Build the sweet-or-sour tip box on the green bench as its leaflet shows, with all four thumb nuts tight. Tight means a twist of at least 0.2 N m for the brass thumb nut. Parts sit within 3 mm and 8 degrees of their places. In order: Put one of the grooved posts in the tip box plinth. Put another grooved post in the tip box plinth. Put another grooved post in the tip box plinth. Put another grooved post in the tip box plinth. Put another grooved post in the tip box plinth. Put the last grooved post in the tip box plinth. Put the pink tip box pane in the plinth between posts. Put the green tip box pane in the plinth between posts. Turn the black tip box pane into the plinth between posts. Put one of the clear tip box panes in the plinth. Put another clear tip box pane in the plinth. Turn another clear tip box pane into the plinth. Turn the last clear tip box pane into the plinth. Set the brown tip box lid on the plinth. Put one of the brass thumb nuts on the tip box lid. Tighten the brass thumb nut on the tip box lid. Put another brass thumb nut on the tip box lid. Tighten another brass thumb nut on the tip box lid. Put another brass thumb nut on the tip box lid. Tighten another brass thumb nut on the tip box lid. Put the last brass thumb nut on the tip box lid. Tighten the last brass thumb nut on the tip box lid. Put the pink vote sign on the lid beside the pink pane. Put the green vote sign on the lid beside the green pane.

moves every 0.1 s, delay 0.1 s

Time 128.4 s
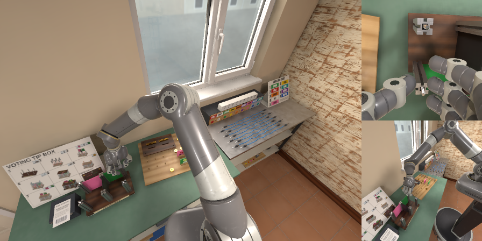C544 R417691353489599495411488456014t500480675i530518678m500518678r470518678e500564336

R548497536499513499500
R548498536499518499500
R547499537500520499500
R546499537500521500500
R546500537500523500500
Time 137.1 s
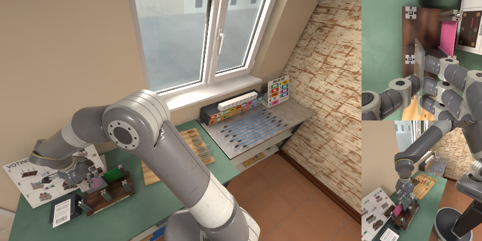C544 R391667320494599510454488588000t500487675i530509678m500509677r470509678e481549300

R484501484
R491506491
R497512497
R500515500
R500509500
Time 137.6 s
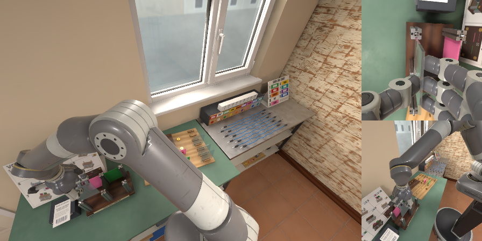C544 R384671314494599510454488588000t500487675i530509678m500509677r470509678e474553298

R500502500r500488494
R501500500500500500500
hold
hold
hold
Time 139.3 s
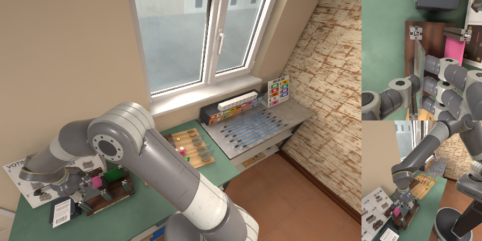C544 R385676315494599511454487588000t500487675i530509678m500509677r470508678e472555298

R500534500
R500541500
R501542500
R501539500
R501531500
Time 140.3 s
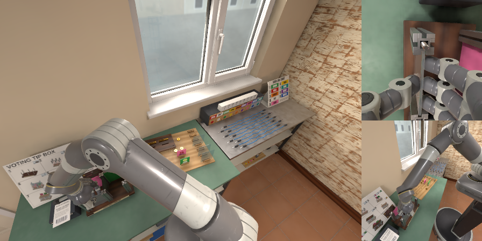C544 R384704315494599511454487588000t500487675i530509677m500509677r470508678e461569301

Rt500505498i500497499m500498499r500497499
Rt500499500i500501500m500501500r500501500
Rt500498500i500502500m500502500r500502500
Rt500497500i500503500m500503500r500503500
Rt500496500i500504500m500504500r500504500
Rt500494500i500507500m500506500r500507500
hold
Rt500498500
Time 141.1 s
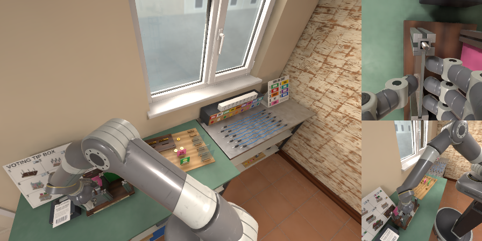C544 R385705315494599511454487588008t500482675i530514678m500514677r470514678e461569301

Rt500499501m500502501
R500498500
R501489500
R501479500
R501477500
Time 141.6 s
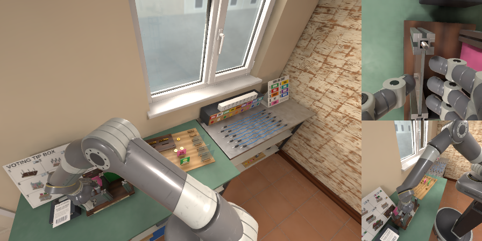C544 R385703315494599511454487588015t500479676i530518678m500518678r470518678e462568301

R502480501e509491503
R507487505e510491506
R516493511e512490506
R526495517
R533495523
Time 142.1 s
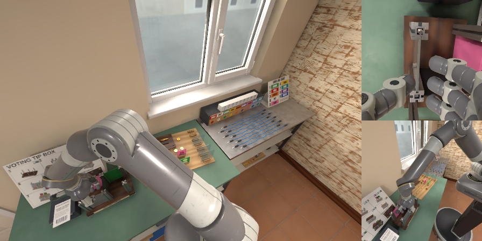C544 R388694317494599511454487588015t500479676i530518678m500518678r470518678e468561302

R540495528
R546495531
R548494533
R549495533
R549496533
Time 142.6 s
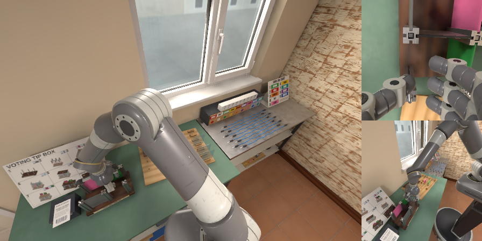C544 R411691333494599511454487588015t500479676i530518678m500518678r470518678e483551308

R548496533
R548496533500501499500
R548496533
R548497533499502499500
R549498534
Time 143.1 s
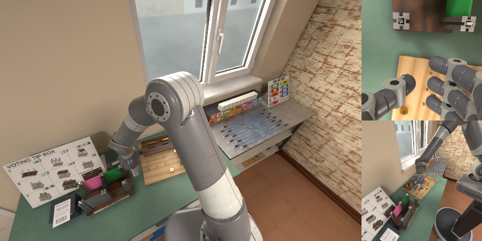C544 R441688353494599511455487588015t500479676i530518678m500518678r470518678e503544315

R548499534500502500500
R548500534500502500500e529498513
R547500534500502499500e529500514
R548501535500502499500e528502512
R547501534500502500500
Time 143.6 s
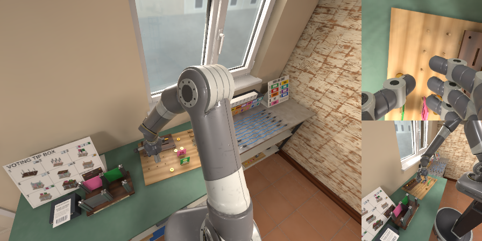C544 R468688371495599511458488590015t500479676i530518678m500518678r470518678e519544321

R547502534500502500500
R548503535500502500500
R547504536500502499500
R547504535500502499500
R547505535500502500500
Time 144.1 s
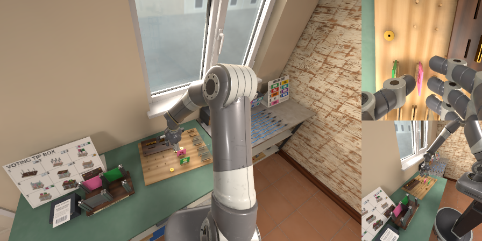C544 R492689389495599511461488591015t500479676i530518678m500518678r470518678e531546327

R547505536500502500500
R546505536500502500500
R545506535500502500500
R545507534501502499500
R542506531501502499500
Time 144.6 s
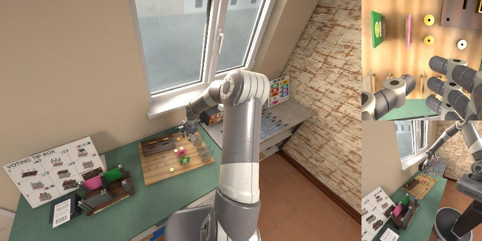C544 R518692409496599510465489593015t500479676i530518678m500518678r470518678e545555335

R536505526
R527505521
R519506515
R511508508
R504510502
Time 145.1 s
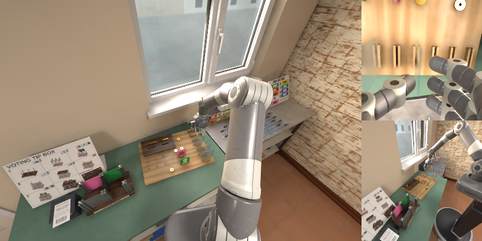C544 R536696422496599510466489593015t500479676i530518678m500518678r470518678e553563341

R500506500
hold
R500500500500500500500
hold
R500501501
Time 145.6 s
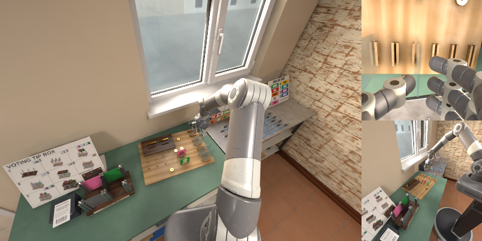C544 R537698423496599510466489593015t500479676i530518678m500518678r470518678e554565342

R499506501e504505503
R499513500
R501518500500501501500
R500518500
R500515500
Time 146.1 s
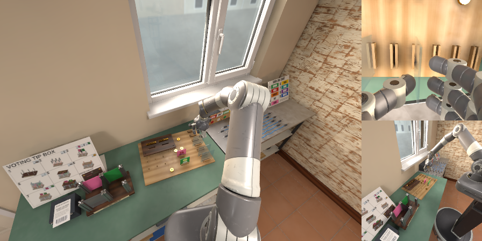C544 R537704423496599510467489594015t500479676i530518678m500518678r470518678e555569344

R500511500
R500506499
hold
hold
R500500500
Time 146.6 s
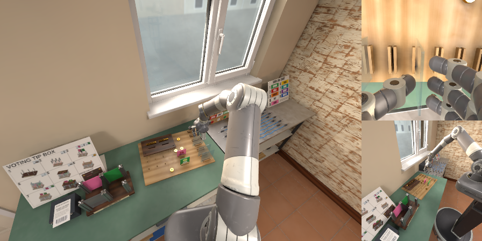C544 R537709423496599510467489594015t500479676i530518678m500518678r470518678e555572346

Rt500504500i500497500m500495500r500496500
Rt500505500i500496500
Rt500505500i500496500m500494500r500495500
Rt500505500i500496500m500494500r500495500
Rt500505500i500496500m500494500r500495500
Rt500505500i500496500m500495500r500495500
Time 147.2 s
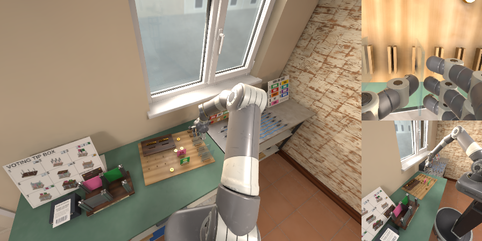C544 R537709423496599510467489594004t500484676i530514678m500512678r470513678e555572346

Rt500500499i500496500m500499499r500495500
Rt500500499i500496500r500500499
Rt500506498i500499499m500495498r500498499
Rt500516494i500496498m500491497r500495497
Rt500524489i500492496m500487495r500489496
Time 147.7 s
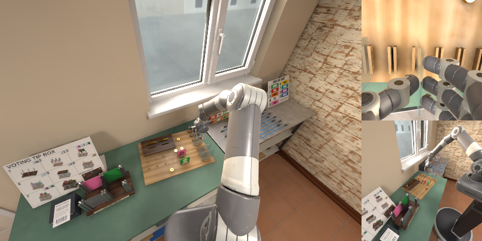C544 R537709423496599510467489594001t500485676i530510678m500510678r470510678e555572346

Rt500525488i500489495m500486494r500487495
R500498500t500523488m500485494
R500493500
R500486500
R500483500
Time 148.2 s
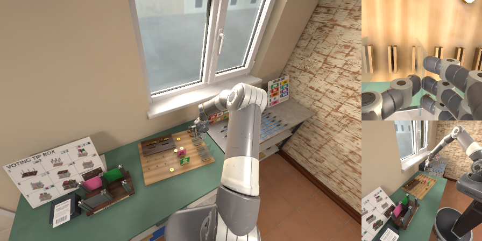C544 R537708423496599510467489594000t500488676i530510678m500509678r470509678e555571345

R500484500
R500490500
hold
hold
R493496496
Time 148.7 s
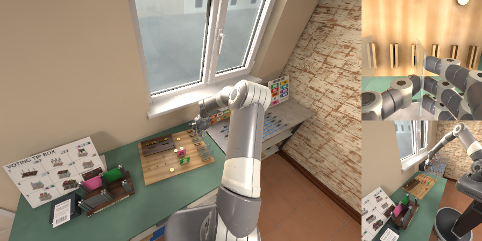C544 R537701423496599510467489594000t500488676i530510678m500509678r470509678e555567343

R485492491
R476488486
R469487481
R461485476
R455483472499499500500
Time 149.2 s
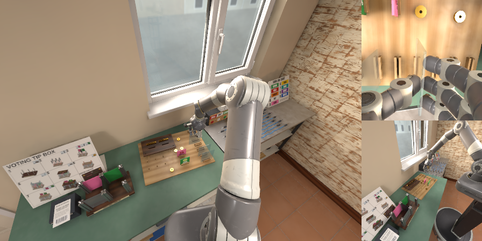C544 R527697417496599511467489594000t500488676i530510678m500509678r470509678e550561340

R452482471
R452483471500498500500
R453484471
R452484470499498500500
R452484470499498500500
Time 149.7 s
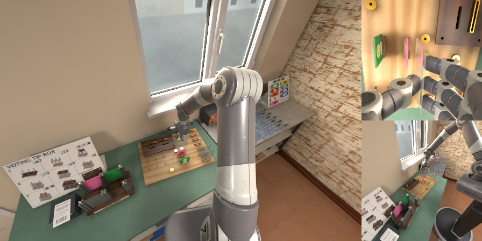C544 R498687400496599511465488593000t500488676i530510678m500509678r470509678e533548329

R452484470500498500500e481488484
R453484469500498500500
R454485468500498500500
R453486468500498500500
R454487467499498500500
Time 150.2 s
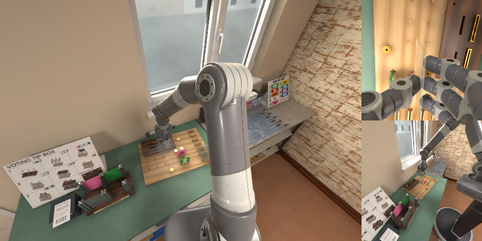C544 R474679384495599511461488591000t500488676i530510678m500509678r470509678e524543321

R455487466499498500500
R455488465500498500500
R455489463500497501500
R456490462
R457491462500498500500
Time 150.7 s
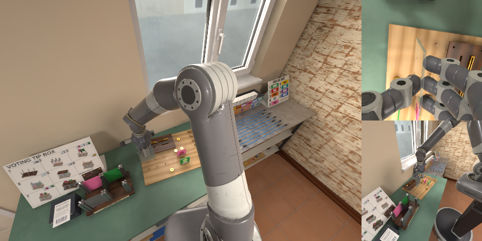C544 R448672365495599511457488590000t500488676i530510678m500509678r470509678e513540313

R458492461500498500500
R459493459
R460493459500498500500i500488495e482503492
R461494461
R464495465
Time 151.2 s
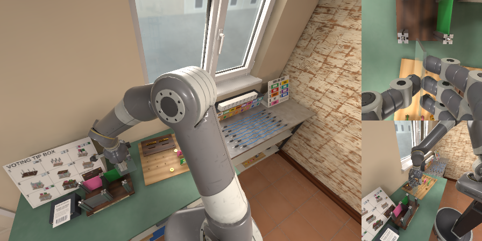C544 R425668343495599511455488588000t500488676i530510678m500509678r470509678e502540306

R470498470
R477499477
R486503485
R494508492
R497512498
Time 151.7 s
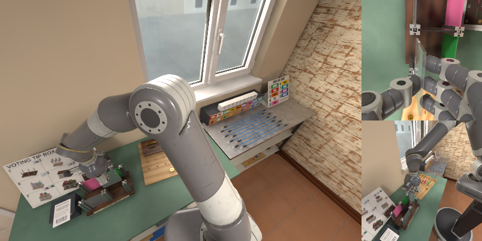C544 R410667328495599511454488588000t500488676i530510677m500509678r470509678e493542303

R499514500
R500509500500500501500
hold
hold
hold
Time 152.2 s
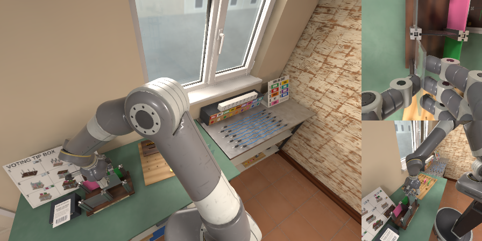C544 R409672327494599511454488588000t500488676i530510677m500509678r470509678e490544304

R501501500500499500500
R502503500500498500500
R502504500500498500500
R501505500
R500506500
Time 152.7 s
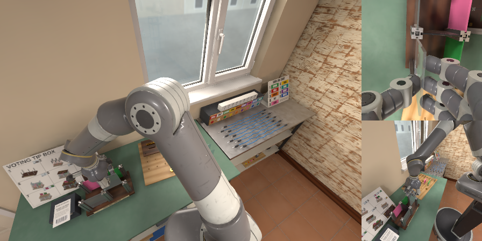C544 R409673327494599510452488587000t500488676i530510677m500509678r470509678e490545305

R500507500
hold
hold
hold
R500511500
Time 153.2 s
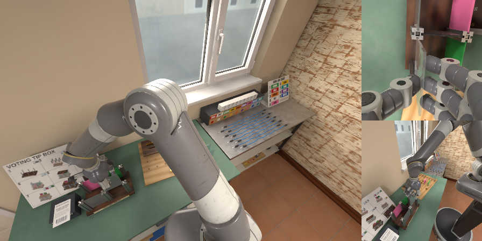C544 R409676327494599510452488587000t500488676i530510677m500509678r470509678e489545305

R500523500
R500534500
R500540500
R501542500
R500539500
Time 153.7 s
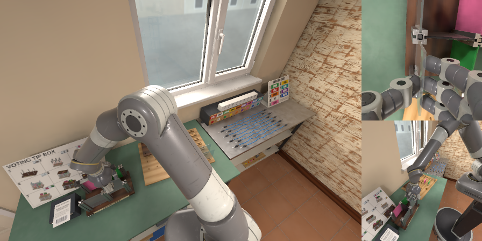C544 R409690327494599510452488587000t500488676i530510677m500509678r470509678e483552309

R500530500500499501500
R501520500
R501510500
hold
hold
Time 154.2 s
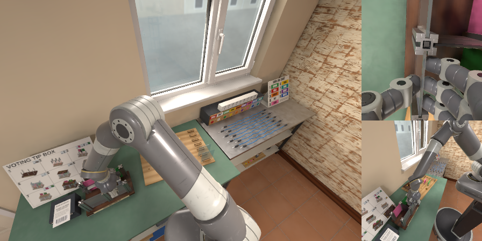C544 R409704327494599510452488587000t500488676i530510678m500509678r470509678e476559311

hold
Rt500517492i500490496m500489496r500491496
Rt500506498i500497499m500496499r500497499
Rt500499500i500501500m500501500r500501500
Rt500498500i500502500m500502500r500502500
Rt500497500i500503500m500503500r500503500
Rt500496500i500504500m500504500r500504500
Rt500493499i500507500m500508499r500507500
Rt500495500i500504500m500506499
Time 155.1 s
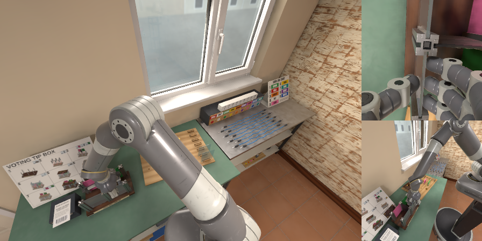C544 R409705327494599510452488587006t500484676i530514678m500513679r470513678e476559311

Ri500503500
Rt500499500m500501500
R501498500
R501489500
R500479500
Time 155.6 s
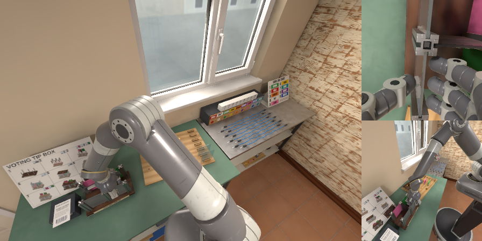C544 R409704327494599510452488587015t500480676i530518678m500518678r470518678e477558311

R500477500e512489500
R502480501
R507487505
R514491509
R523493515
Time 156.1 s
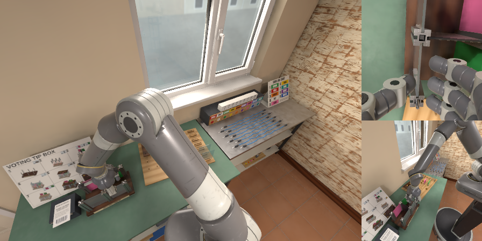C544 R410694328493599510452488587015t500480676i530518678m500518678r470518678e482553310

R531492522
R539491526500501500500
R544490529500502500500
R546491531500502499500
R547491532499502499500
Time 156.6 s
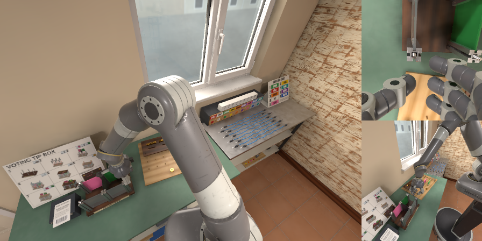C544 R431689342493599511453487587015t500480676i530518678m500518678r470518678e499545313

R547492532499502499500
R548493532500502499500
R548494530500502500500e532494506
R549496529500502500500
R550498529500503499500
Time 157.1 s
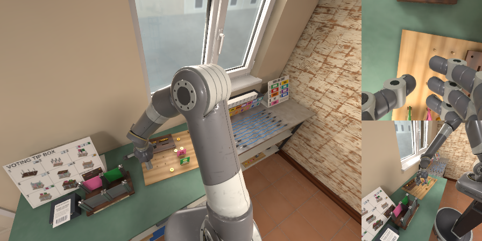C544 R455685358494599510456488589015t500480676i530518678m500518678r470518678e514541316

R550499528
R549500527500502500500
R551502527500503500500
R552504526500503499500
R551505524500502499500
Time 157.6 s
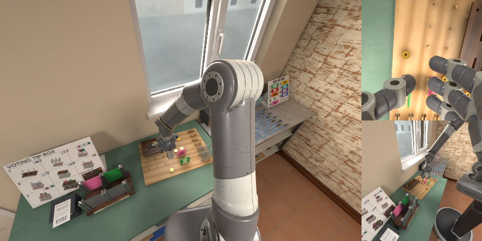C544 R487685374495599511461488591015t500480676i530518678m500518678r470518678e531540319

R551507523500502499500
R552508523500503500500
R553508523e530509509
R552509522500502499500e530511509
R552510521500502499500e527511509
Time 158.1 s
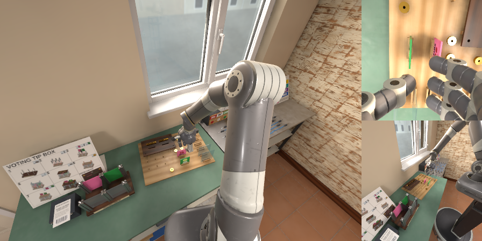C544 R513689386495599510464489593015t500480676i530518678m500518678r470518678e544544323

R550510520500502500500e526512509
R546509519e524512508
R539509516e521512507
R529508512e516510505
R521507509e510508504
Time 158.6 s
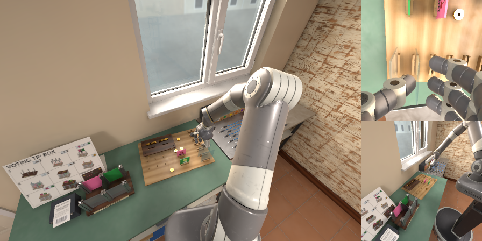C544 R541695397495599510466489593015t500480676i530518678m500518678r470518678e560552328

R511508505e505506505
R504510502e501505506
R501507500e499503504
Re499501501
hold
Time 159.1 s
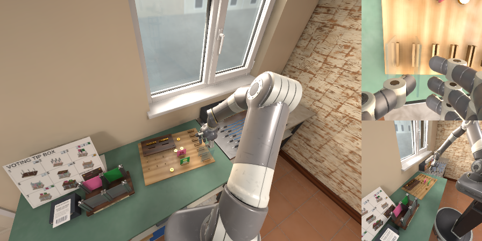C544 R545699399496599510466489593015t500480676i530518678m500518678r470518678e562554330

hold
R499507500500501499500
R499514500
R499517501
R500517500
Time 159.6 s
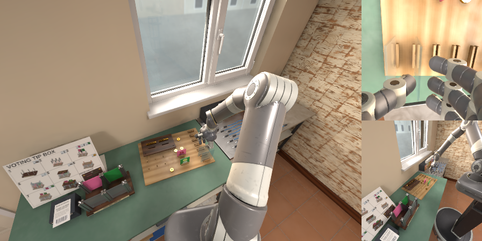C544 R545702399497599510467489594015t500480676i530518678m500518678r470518678e561556332

R500515500
R500511500501500500500
R500506500
hold
hold
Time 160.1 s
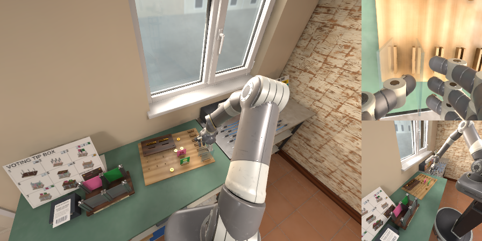C544 R545709399497599511467489594015t500480676i530518678m500518678r470518678e560560336

Rt500504500i500496500m500496500r500496500
Rt500505500i500495500m500495500r500495500
Rm500495500r500495500
Rt500505500i500495500m500495500r500495500
Rt500505500i500495500m500495500r500495500
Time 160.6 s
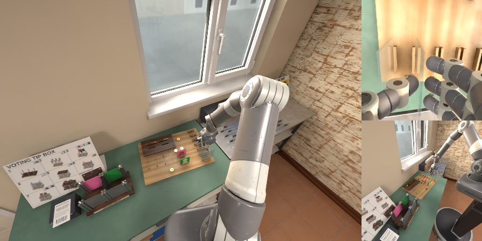C544 R545709399497599511467489594006t500484676i530514678m500514678r470513678e560560336

Rt500505500i500495500m500495500r500495500
R500499500t500499500i500495500m500495500r500495500
R500493500t500508496i500496498m500496498r500496498
R500487500t500517492i500493496m500492496r500492496
R500483499t500525487i500490494m500490494r500490494
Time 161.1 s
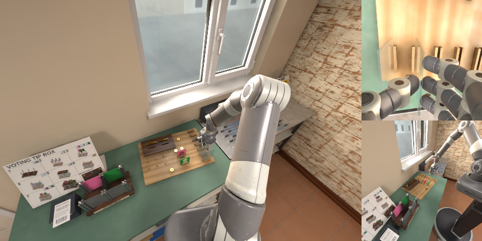C544 R545706399497599511467489594000t500486676i530509678m500509678r470509678e560558334

R501484499t500523488i500490495
R500490500i500489495m500489495r500489495
Rr500488495
hold
hold
